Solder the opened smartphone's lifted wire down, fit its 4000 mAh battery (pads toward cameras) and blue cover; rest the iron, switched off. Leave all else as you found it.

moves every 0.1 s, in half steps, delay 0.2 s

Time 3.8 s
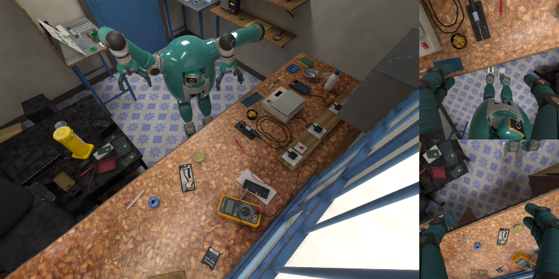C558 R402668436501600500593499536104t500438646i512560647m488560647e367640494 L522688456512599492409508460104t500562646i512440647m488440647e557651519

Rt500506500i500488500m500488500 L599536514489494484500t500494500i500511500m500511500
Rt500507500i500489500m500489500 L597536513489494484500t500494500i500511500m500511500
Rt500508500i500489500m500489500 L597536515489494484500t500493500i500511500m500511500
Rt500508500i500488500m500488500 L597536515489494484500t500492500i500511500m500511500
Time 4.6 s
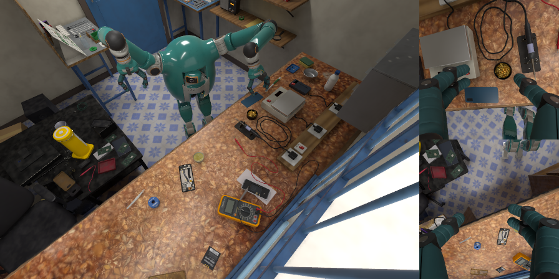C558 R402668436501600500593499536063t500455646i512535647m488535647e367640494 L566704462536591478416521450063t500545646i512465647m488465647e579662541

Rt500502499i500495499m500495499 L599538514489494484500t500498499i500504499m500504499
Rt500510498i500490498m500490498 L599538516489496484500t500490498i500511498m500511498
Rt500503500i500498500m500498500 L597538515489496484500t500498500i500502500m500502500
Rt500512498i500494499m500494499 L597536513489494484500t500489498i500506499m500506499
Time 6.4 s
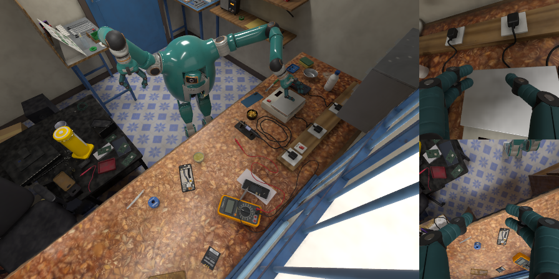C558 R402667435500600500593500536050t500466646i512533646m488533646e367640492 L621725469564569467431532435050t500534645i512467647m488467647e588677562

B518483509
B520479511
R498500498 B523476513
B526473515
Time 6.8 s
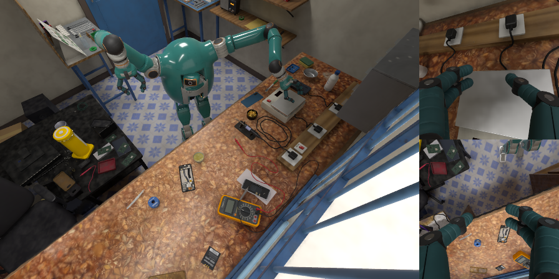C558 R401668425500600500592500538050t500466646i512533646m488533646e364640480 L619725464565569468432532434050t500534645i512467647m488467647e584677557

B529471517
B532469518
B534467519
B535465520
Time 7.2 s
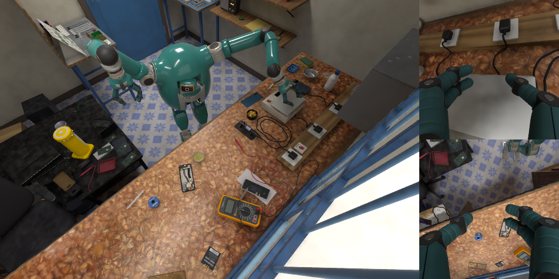C558 R400668407500600500590500543050t500466646i512533646m488533646e361640459 L616725457566569471436533431050t500534645i512467647m488467647e576677547

B535464520
B536464520
B537464521
B537464521
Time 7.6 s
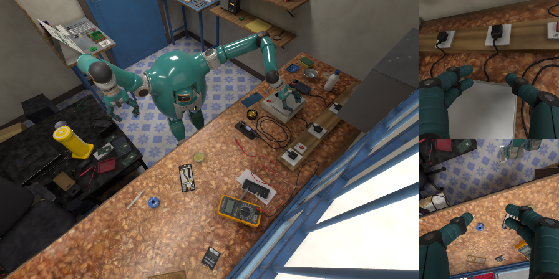C558 R400668384500600500588499548050t500466646i512533646m488533646e358640433 L613725447568569476440533427050t500534645i512467647m488467647e567677534

B536464521
B535465520
B533466519
B531468518
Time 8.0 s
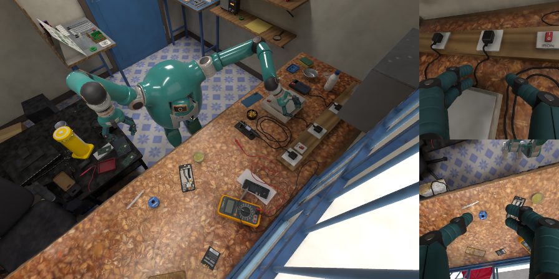C558 R403668359500600500584500554050t500466646i512533646m488533646e357640406 L611725436569569480445533423050t500534645i512467647m488467647e559677520

B530470517
B527473515
B524476514
B521479512
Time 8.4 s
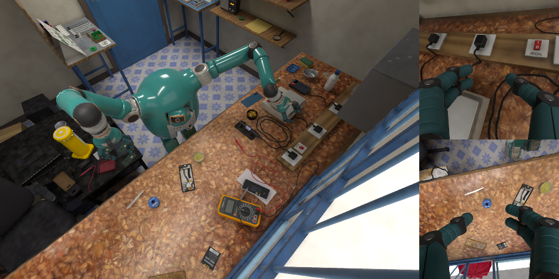C558 R405668339500600500581499558050t500466646i512533646m488533646e357640384 L609725427570569484449533420050t500534645i512467647m488467647e553677509

B518482510
B514486508
B510490506
B506493504
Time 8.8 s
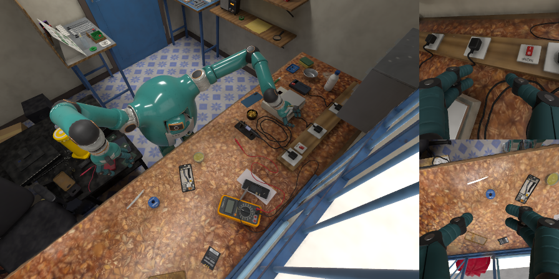C558 R408668325500600500579499561050t500466646i512533646m488533646e358640370 L608725421571569486452533418050t500534645i512467647m488467647e550677501

hold
hold
hold
hold
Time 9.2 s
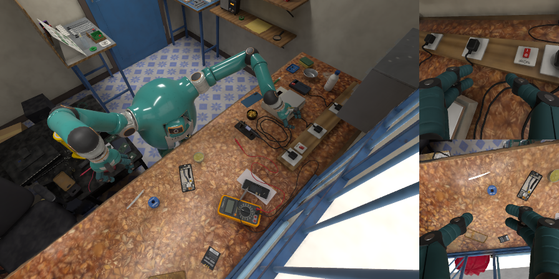C558 R408668322500600500579499562050t500466646i512533646m488533646e358640368 L608725419571569487453533418050t500534645i512467647m488467647e549677500

hold
hold
hold
hold
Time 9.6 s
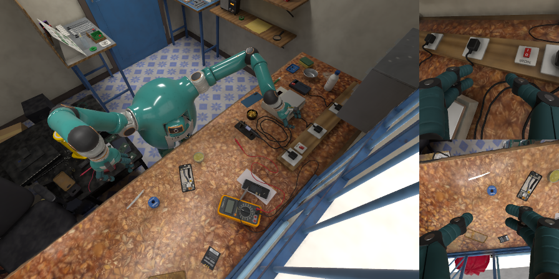C558 R409668322500600500579499562050t500466646i512533646m488533646e358640368 L608725419571569487453533418050t500534645i512467647m488467647e549677500

L511506486
L523514468
L534522452500502500500
L540528441
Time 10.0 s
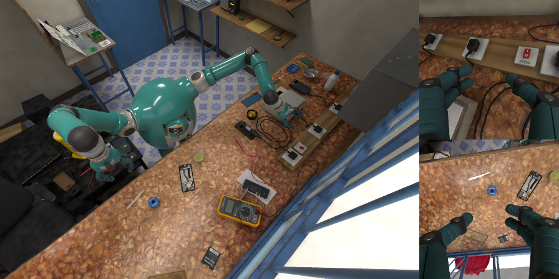C558 R408667323500600500579499562050t500466646i512533646m488533646e358640368 L609726417571569487453533418050t500534645i512467647m488467647e550678496

L545530436
L545532438500502500500
L536538450
L525542466
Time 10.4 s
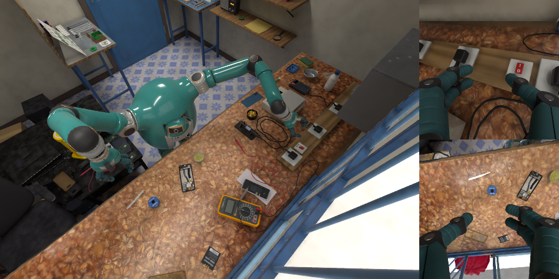C558 R409668322500600500579500562050t500466646i512533646m488533646e358640368 L619732404570570487452532418050t500534645i512467647m488467647e554681481

L516538481
L510532490
L505524495e500504490
L500520498
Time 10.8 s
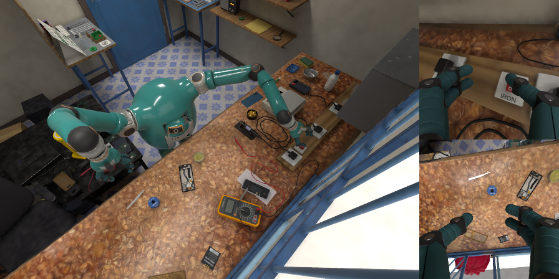C558 R409668322500600500579500562050t500466646i512533646m488533646e358640368 L624741397570570486452532419050t500534645i512467647m488467647e555686473

L500514498
L500514502
hold
hold
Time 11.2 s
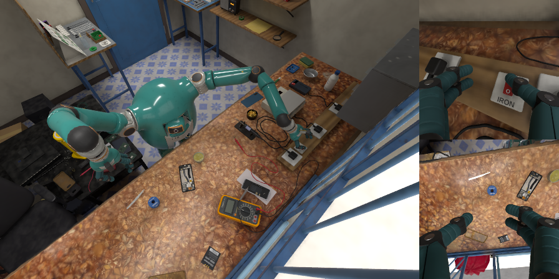C558 R408668322500600500579499562050t500466646i512533646m488533646e358640368 L624744396570569486452532418049t500533645i512467647m488467647e555686472

hold
L494480509
L487452514
L476430518501502504500
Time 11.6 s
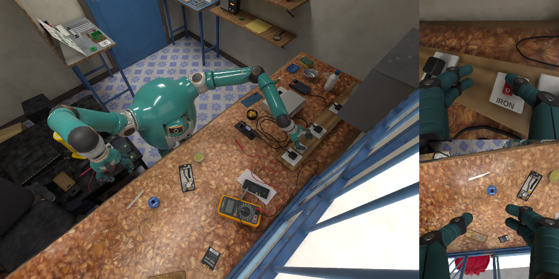C558 R409668322500600500579499562050t500466646i512533646m488533646e358640368 L624744397571569486452532418050t500534645i512467647m488467647e555686473

L464430517504502509500
L445452518508504520500
L431480517510506531500
L425494518511506535500
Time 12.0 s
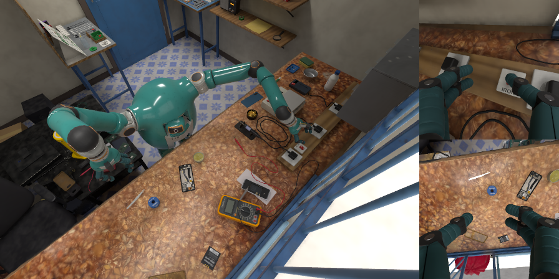C558 R408667323500600500579499562050t500466646i512533646m488533646e358640368 L618731401567573486449531420050t500534645i512467647m488467647e553679479

L421498517511506535500
L421498517511506535500
L421498519511506535500
L421498517511508535500e495486505
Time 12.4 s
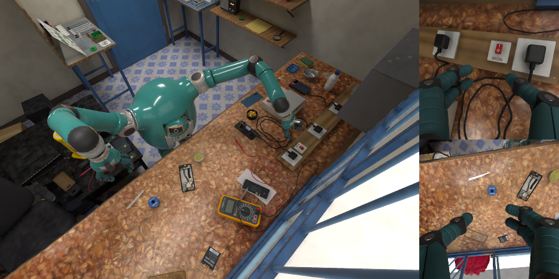C558 R409668323500600500579499562050t500466646i512533646m488533646e358640368 L600729405546588490438523425050t500534645i512467647m488467647e552677483

L421500517511508535500
L421500517513506537500
L423500519513506537500
L427504518512506533500
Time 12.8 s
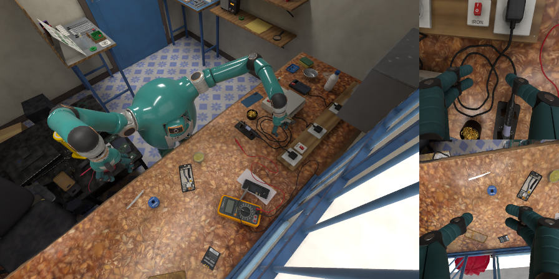C558 R409668323500600500579499562050t500466646i512533646m488533646e358640368 L582729409521598496429512430050t500534645i512467647m488467647e551675484

L433512519510504531500
L446526524506502520500
L462536527
L475534524
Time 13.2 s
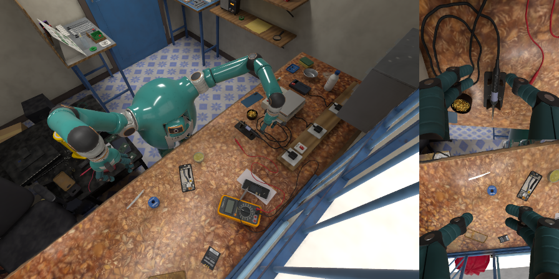C558 R408668322500600500579499562050t500466646i512533646m488533646e358640368 L566731413498600504425501434050t500534645i512467647m488467647e552676485

L484526517
L492514509
L498504502
hold
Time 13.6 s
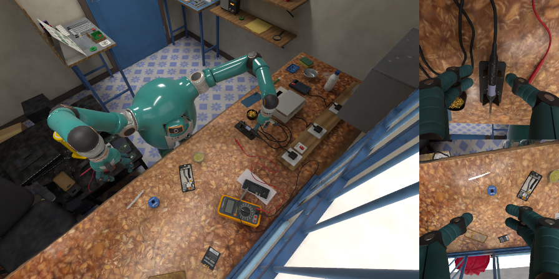C558 R409668323500600500579499562050t500466646i512533646m488533646e358640368 L561738418497600504425500434050t500534645i512467647m488467647e552677490

hold
L498522498t500496500i500504500m500504500
L495544493500498500500t500495500i500505500m500505500
L495550493i500505500m500505500
L495544493t500495500i500505500m500505500e504508493
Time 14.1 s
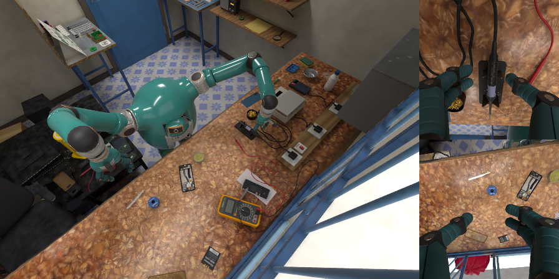C558 R408668323500600500579499562050t500466646i512533646m488533646e358640368 L560741417496600504425500434047t500533645i512469647m488469647e552678489

L495534495t500495500i500505500m500505500e501500496
L496520497t500495500i500505500m500505500
Lt500495500i500505500m500505500
L500504500t500495500i500505500m500505500
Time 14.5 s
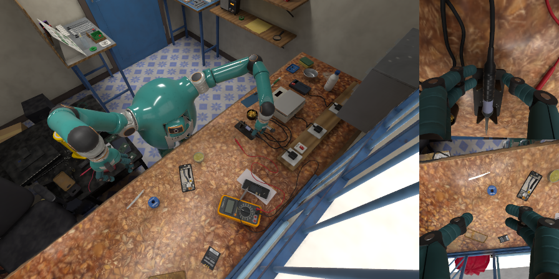C558 R409668323500600500579499562050t500466646i512533646m488533646e358640368 L559750416496600504426500433035t500527645i512475647m488475647e553679487

Lt500495500i500505500m500505500
Lt500495500i500505500m500505500
Lt500495500i500505500m500505500
Lt500495500i500505500m500505500
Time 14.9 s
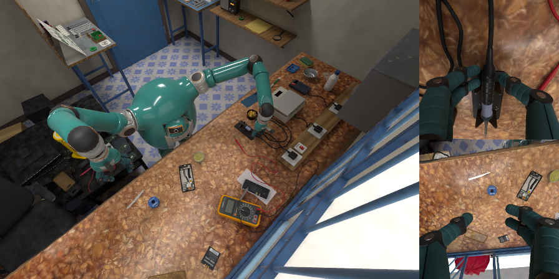C558 R409668323500600500579499562050t500466646i512533646m488533646e358640368 L559751416496600504426500433024t500521645i512480647m488480647e553680487

Lt500495500i500505500m500506500
Lt500496499i500504499m500504499
Lt500486494i500511496m500511496
L500502500t500477488i500518492m500518492
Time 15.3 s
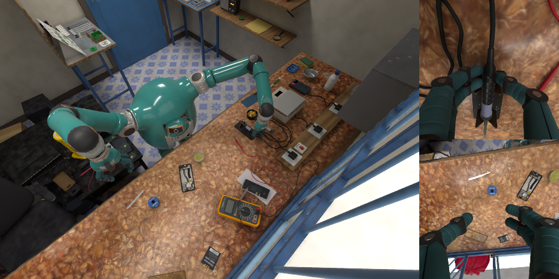C558 R409668323500600500579499562050t500466646i512533646m488533646e358640368 L559751416496600504426500433017t500517646i512484647m488483648e553680487

Lt500475486i500520490m500520490
Lt500474487i500521491m500521491
Lt500475487
hold
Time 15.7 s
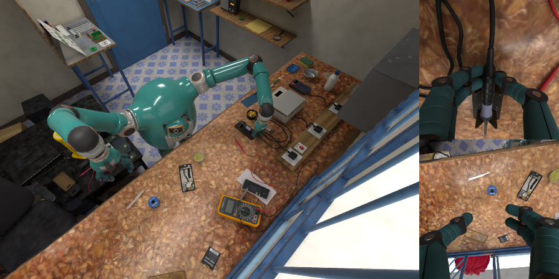C558 R409668322500600500579499562050t500466646i512533646m488533646e358640368 L559751416496600504426500433014t500516645i512485646m488485646e553680487

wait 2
R497502495498498500500
R490504490498496498500
R483508482497492495500
R477512473495488493500e474510499
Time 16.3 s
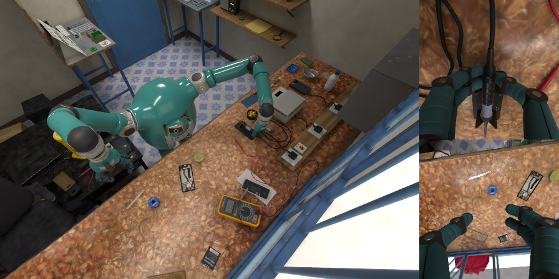C558 R408668321501600500578499563050t500466646i512533646m488533646e357641367 L559751416496600504426500433014t500516645i512485646m488485646e553680487

R470514467494486491500e469512500
R467518463490482490500e462518497
R462528456490478490500e457526491
R461534451488472487500e453530491
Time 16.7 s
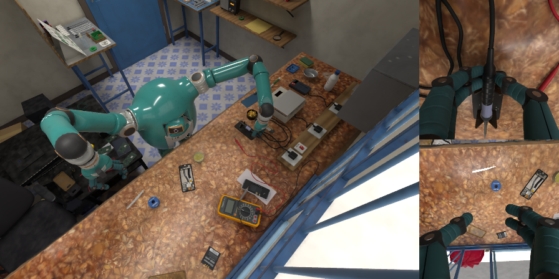C558 R402672314508600495570498571050t500466646i512533646m488533646e350644366 L559751416496600504426500433014t500516645i512485646m488485646e553680487

R460544445486468487500e449536488
R462550444484466489500e450544484
R467558442482460490500e451550482
R475570440480456490500e454558477
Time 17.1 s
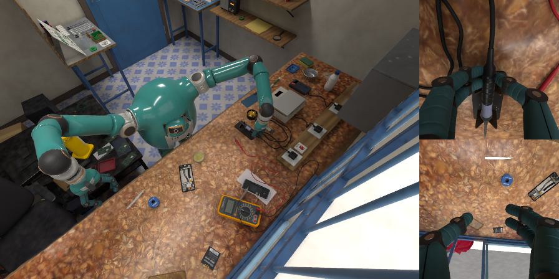C558 R394681302520597488551500586050t500466646i512533646m488533646e339652364 L559751416496600504426500433014t500516645i512485646m488485646e553680487

R485576442477452491500e458562475
R497584444475448493500e465568471
R511584445473444495500e472572468
R523584447470440496500e483572464
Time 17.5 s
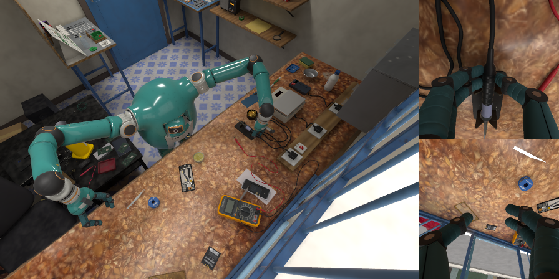C558 R391698290532593482517513598050t500466646i512533646m488533646e330666358 L559751416496600504426500433014t500516645i512485646m488485646e553680487

R532582449467440500500e493570462
R544578452465438501500e504568458
R554570456462438505500e512560462
R562560457460436508500e522550462
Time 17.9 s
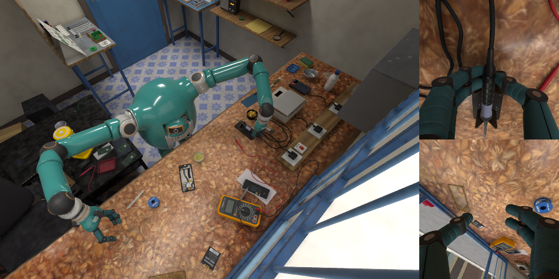C558 R398716278543588478472536589050t500466646i512533646m488533646e328682349 L559751416496600504426500433014t500516645i512485646m488485646e553680487

R567560460459436510500e529550459
R574550464457436512500e536542462
R580546469456438516500e542534463
R585536474454438517500e551526461
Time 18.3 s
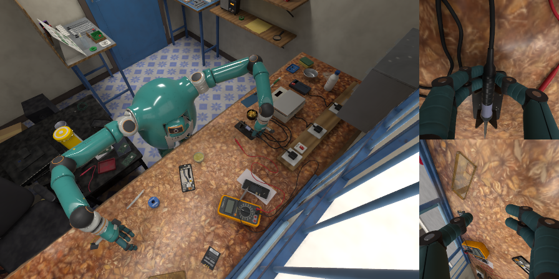C558 R414729270549583474433555550050t500466646i512533646m488533646e335693339 L559751416496600504426500433014t500516645i512485646m488485646e553680487

R590530479453436519500e554522464
R593520484453438521500e558514467
R596514490453440521500e559506471
R595510496453442521500e558502475
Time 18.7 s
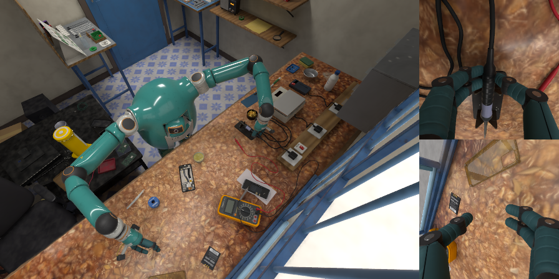C558 R434735265551580470414551492050t500466646i512533646m488533646e348698331 L559751416496600504426500433014t500516645i512485646m488485646e553680487

R590502500455444522500e557498479
R585498505457448520500e555494482
R580494506460452518500e552492486
R572490506462458519500e547490489
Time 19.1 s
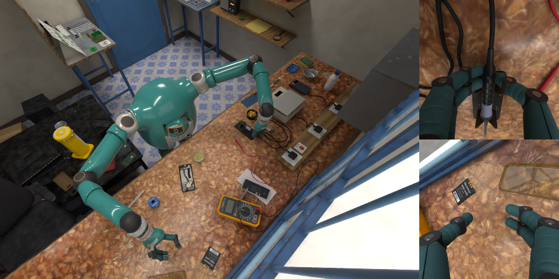C558 R455736265553577465423526442050t500466646i512533646m488533646e361698326 L559751416496600504426500433014t500516645i512485646m488485646e553680487

R564492509464462517500e542488492
R555490509468466516500e536488495
R547488509473472513500e531488496
R537494507480478510500e525492497
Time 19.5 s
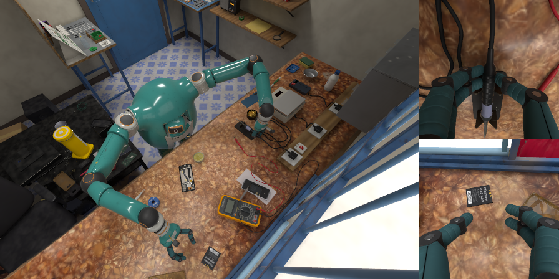C558 R469734267554574460443497418050t500466646i512533646m488533646e371695325 L559751416496600504426500433014t500516645i512485646m488485646e553680487

R527490505484484507500e518492500
R518494504489490506500e512494500
R510498502493494503500
hold
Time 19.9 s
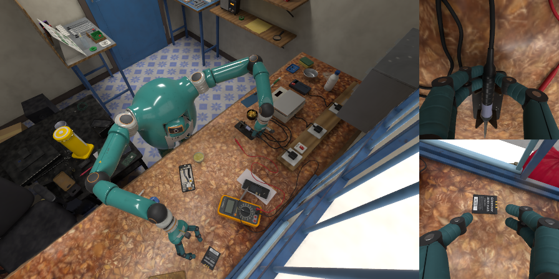C558 R476732268555572458455482412050t500466646i512533646m488533646e375694324 L559751416496600504426500433014t500516645i512485646m488485646e553679487

hold
hold
hold
R518514489500500498500t500507500i500494500m500494500
R537532477498498498500t500506500i500495500m500495500
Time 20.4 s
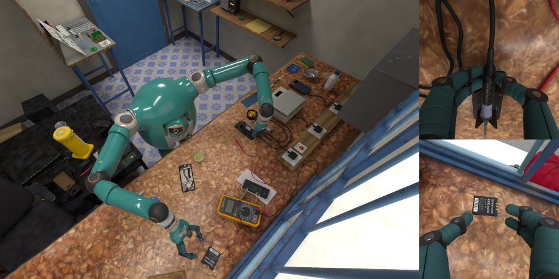C558 R476732268555572457456481412050t500466646i512533646m488533646e375694324 L559751416496600504426500433014t500516645i512485646m488485646e553680487

R554548466498498498500t500508498i500494499m500494499
R563554460497498495500t500503500i500498500m500498500
R565558458495496495500t500505500i500496500m500496500
R559554461495498495500i500496501m500496501
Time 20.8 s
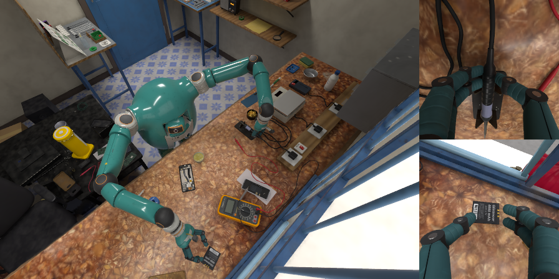C558 R486740263557570458457482411038t500473645i512528646m488528646e388701323 L559751416496600504426500433014t500516645i512485646m488485646e553680487

R547550469497498495500t500504500
R533546478i500495500m500495500
R519538487t500509497i500493498m500493498
R509526496t500501500i500497500m500497500
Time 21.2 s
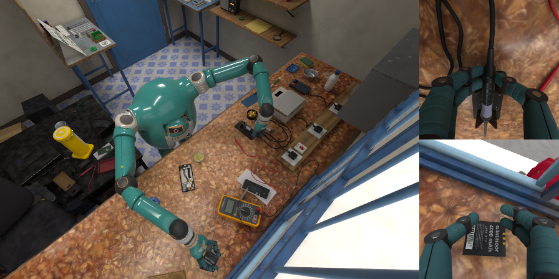C558 R497752255560568458459481411030t500477645i512524647m488524647e404709326 L559751416496600504426500433014t500516645i512485646m488485646e553680487

R500514498t500507498i500495498m500495498
R500506498t500496502i500501501m500501501
R500502498t500497501
hold
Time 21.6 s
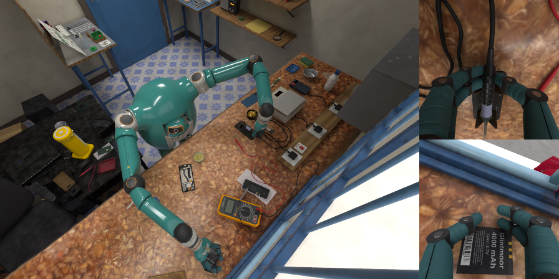C558 R499757254560567457459481411020t500482644i512519646m488519646e407711327 L559751416496600504426500433014t500516645i512485646m488485646e553680487

hold
R498502502
hold
R493504505t500499501
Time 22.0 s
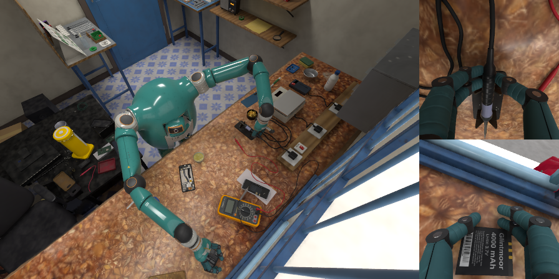C558 R499757254561567457459481411025t500479645i512520647m488520647e406711327 L559751416496600504426500433014t500516645i512485646m488485646e553680487

R484504511
R471504521500500500500t500498501
R459504531
R452504535
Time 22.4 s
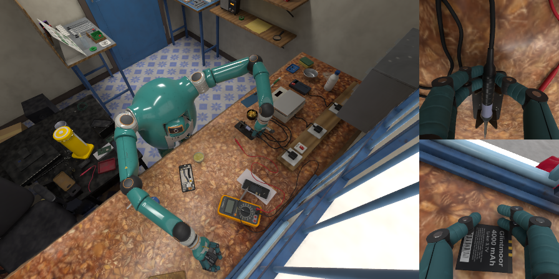C558 R496757257561567457458481411024t500479646i512520647m488520647e399711325 L559751416496600504426500433014t500516645i512485646m488485646e553680487

R450504537
R450504537
R449504539t500497500
R449504539
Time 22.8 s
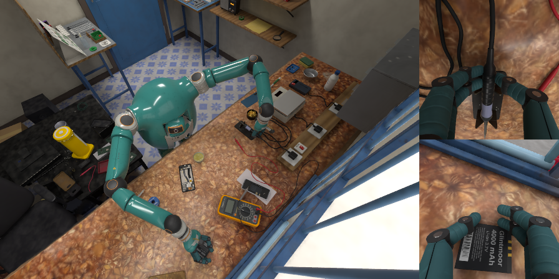C558 R485757264561567457458481411025t500479646i512520647m488520647e383708323 L559751416496600504426500433014t500516645i512485646m488485646e553680487

R452504537
R452504537
R449504539
R450504537
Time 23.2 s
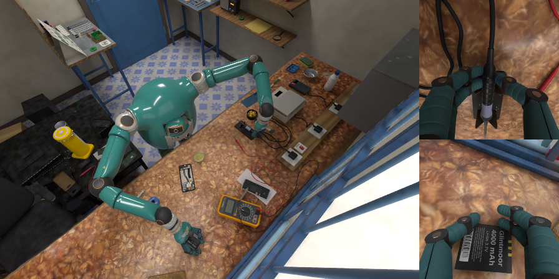C558 R475757273561567457458481411026t500477645i512520647m488520647e370705324 L559751416496600504426500433014t500516645i512485646m488485646e553680487

R454504536
R461504531
R469504522t500499501
R481504513
